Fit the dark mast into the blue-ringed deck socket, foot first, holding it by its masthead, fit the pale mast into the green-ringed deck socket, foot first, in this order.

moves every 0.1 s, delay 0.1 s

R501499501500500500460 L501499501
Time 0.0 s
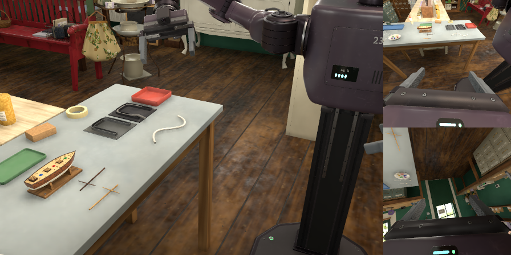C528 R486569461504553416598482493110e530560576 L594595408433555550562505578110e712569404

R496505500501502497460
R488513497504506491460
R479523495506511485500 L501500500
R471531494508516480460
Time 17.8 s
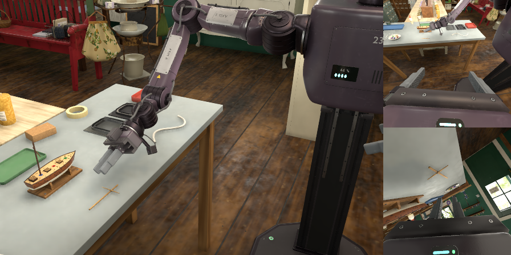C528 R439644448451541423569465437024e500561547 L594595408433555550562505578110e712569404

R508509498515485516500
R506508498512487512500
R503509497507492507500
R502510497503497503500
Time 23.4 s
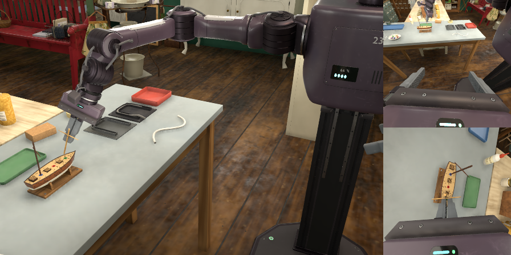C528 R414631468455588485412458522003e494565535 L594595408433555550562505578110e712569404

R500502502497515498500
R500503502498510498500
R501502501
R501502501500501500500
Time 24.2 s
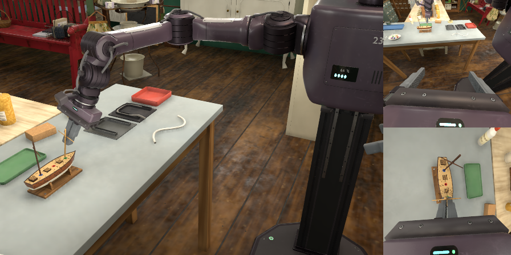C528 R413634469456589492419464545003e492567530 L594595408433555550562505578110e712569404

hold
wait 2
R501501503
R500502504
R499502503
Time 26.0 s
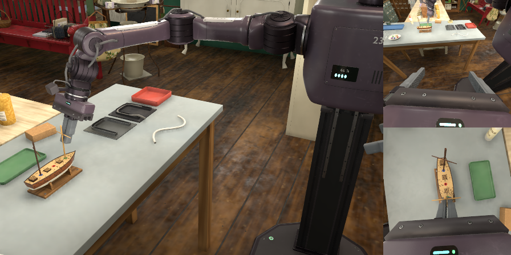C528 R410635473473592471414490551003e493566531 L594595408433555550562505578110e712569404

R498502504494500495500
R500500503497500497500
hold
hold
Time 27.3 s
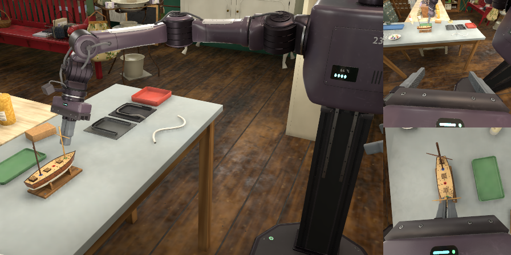C528 R409638474479591464414500551003e492568528 L594595408433555550562505578110e712569404

hold
R501500501500500500521
R501499501
hold
hold
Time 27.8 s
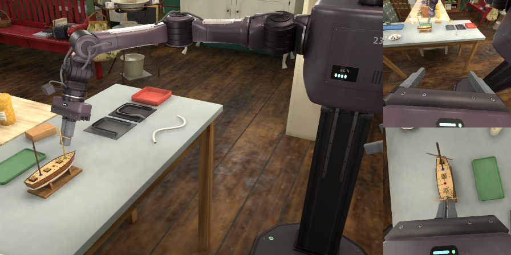C528 R409638474479591464414500551003e492568528 L594595408433555550562505578110e712569404

R502499500
hold
hold
hold
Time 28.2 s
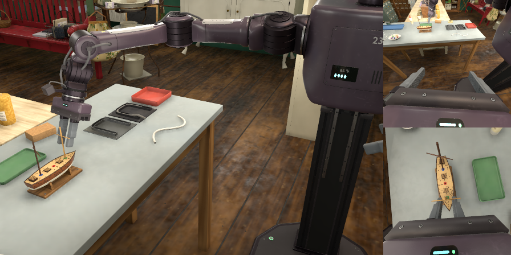C528 R409638474479591464414500551024e492568528 L594595408433555550562505578110e712569404

hold
hold
hold
R507494508
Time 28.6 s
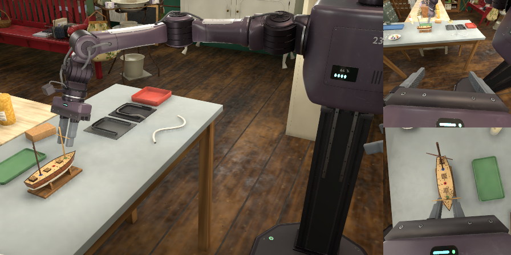C528 R409638474479591464414500551024e492568528 L594595408433555550562505578110e712569404

R513488517
R520481524
R526476526
R529473526
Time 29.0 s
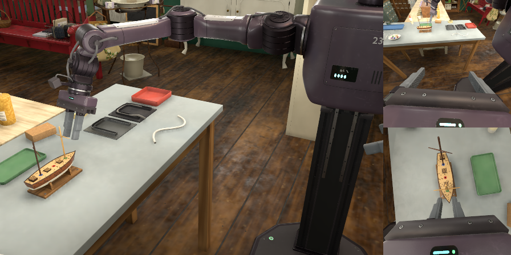C528 R415633482478591464414499551024e497562543 L594595408433555550562505578110e712569404

R528473522
R522479515
R515486509
R508493505
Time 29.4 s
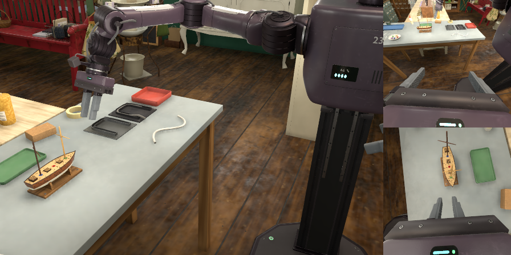C528 R425623490478591464414499551024e505558554 L594595408433555550562505578110e712569404

hold
hold
R501498500
hold
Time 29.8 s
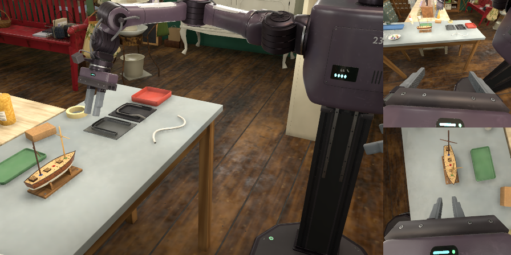C528 R426622491479591464414500551024e505558554 L594595408433555550562505578110e712569404

hold
hold
hold
hold
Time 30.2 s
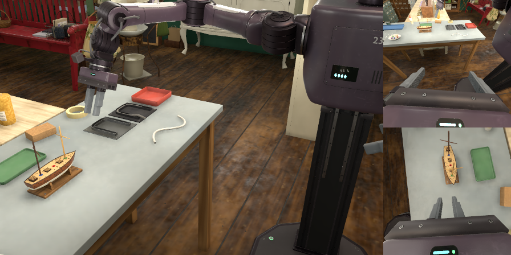C528 R426622491479591464414500551024e505558554 L594595408433555550562505578110e712569404

hold
hold
hold
hold
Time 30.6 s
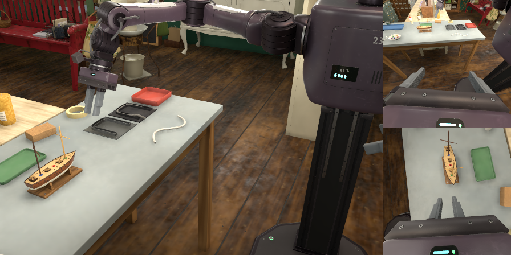C528 R426622491479591464414500551024e505558554 L594595408433555550562505578110e712569404

done
